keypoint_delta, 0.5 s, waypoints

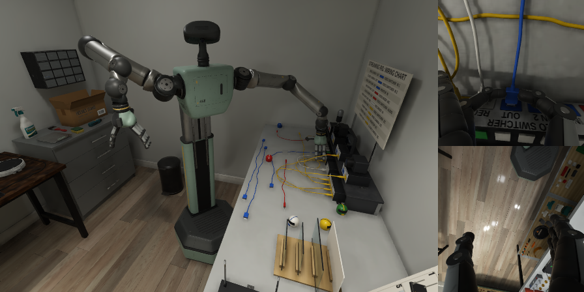R -387 397 791, 0 100 0, 100 0 8, 126, tips 0 -75 145, 23 74 147, 0 74 147, -23 74 147. L 690 750 1279, 9 99 -8, 35 5 94, 15, tips 0 19 128, 23 -102 130, 0 -14 131, -23 -103 129. Base. Camera 764, -1 46 89, 100 2 0

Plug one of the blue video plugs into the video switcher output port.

R499500500501500500501500500m500500500r500500500 L508499496496500486506502514t500490495i500498498m500518489r500499499 B500500500
